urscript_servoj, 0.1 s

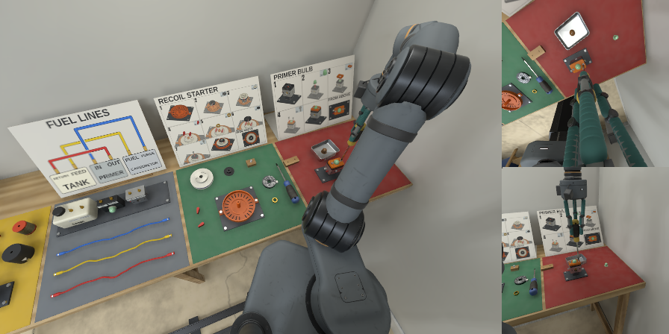R joints -27 37 23 86 -24 84 -91, 571 2 242, 0 0 -100, 83 -56 0, 32. Torso joints 832. Camera 4 192 772, 51 18 -84, 33 -94 0
servoj([-0.4691, 0.6537, 0.4048, 1.4991, -0.4211, 1.4645, -1.5819])
rq_move(190)
set_torso([0.832])

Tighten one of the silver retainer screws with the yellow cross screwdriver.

servoj([-0.5163, 0.7147, 0.4245, 1.4769, -0.4238, 1.4667, -1.1771])
rq_move(225)
